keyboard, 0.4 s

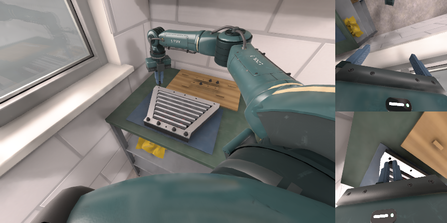R -43 385 578, 0 100 0, 94 0 33, 10. L -386 160 100, 0 100 0, -82 0 -57, 110. Base. Head -35 47. Camera 471, 0 73 68, 100 0 0

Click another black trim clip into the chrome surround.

R> a3 f4 w1 x10
